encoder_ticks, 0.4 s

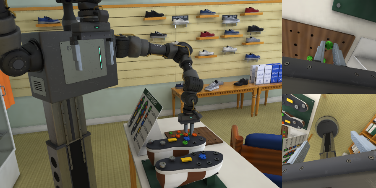R joints 161 14 -129 125 -36 47 -160, 365 -124 1355, 0 0 -100, 0 -100 0, 110. L joints 75 64 -118 105 -51 -16 89, 376 455 879, 0 0 -100, -61 -79 0, 21. Torso joints 890. Base. Camera 908 -529 1442, -64 72 -28, 76 65 -5
3877,2207,582,3471,1639,2585,232,110,2901,2774,704,3239,1472,1862,3062,21,890,0,0,2048

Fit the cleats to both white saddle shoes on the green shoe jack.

3878,2207,582,3471,1639,2585,232,110,3035,2733,751,3341,1300,1910,3220,0,890,0,0,2048
